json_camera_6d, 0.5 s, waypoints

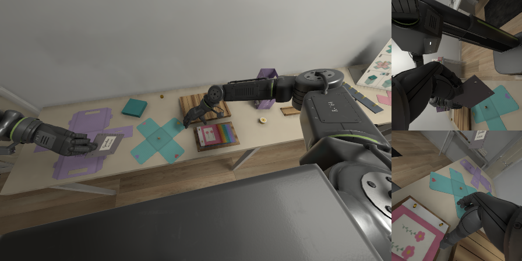R 0 -28 659, 1 54 84, -98 17 -10, 81, tips 13 -10 103, 18 89 104, 3 90 105, -10 89 102, -23 87 86. L -323 48 406, 35 10 93, -81 -46 36, 0, tips 13 -34 104, 20 -43 106, 5 -45 105, -8 -36 47, -18 -35 43. Base. Head -12 60. Camera 1421, 0 -50 -87
{"right": {"position": [0.000, -0.028, 0.659], "rotation": [0.199, 0.821, -0.535, -0.980, 0.171, -0.102], "gripper": 0.081, "thumb": [0.013, -0.010, 0.103], "index": [0.018, 0.089, 0.104], "middle": [0.003, 0.090, 0.105], "ring": [-0.010, 0.089, 0.102], "little": [-0.023, 0.087, 0.086]}, "left": {"position": [-0.323, 0.048, 0.406], "rotation": [-0.464, 0.882, 0.082, -0.813, -0.461, 0.356], "gripper": 0.000, "thumb": [0.013, -0.034, 0.104], "index": [0.020, -0.043, 0.106], "middle": [0.005, -0.045, 0.105], "ring": [-0.008, -0.036, 0.047], "little": [-0.018, -0.035, 0.043]}, "base": [0.000, 0.000, 0.000], "head": [-0.205, 1.048]}

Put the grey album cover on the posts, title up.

{"right": {"position": [0.016, -0.038, 0.628], "rotation": [0.064, 0.787, -0.613, -0.992, -0.015, -0.123], "gripper": 0.046, "thumb": [0.013, 0.011, 0.105], "index": [0.018, 0.064, 0.105], "middle": [0.003, 0.067, 0.105], "ring": [-0.010, 0.067, 0.102], "little": [-0.023, 0.073, 0.091]}, "left": {"position": [-0.252, 0.042, 0.409], "rotation": [-0.469, 0.875, -0.117, -0.823, -0.386, 0.417], "gripper": 0.000, "thumb": [0.016, -0.048, 0.098], "index": [0.018, -0.035, 0.103], "middle": [0.005, -0.039, 0.103], "ring": [-0.008, -0.036, 0.047], "little": [-0.018, -0.035, 0.043]}, "base": [0.000, 0.000, 0.000], "head": [-0.206, 1.047]}
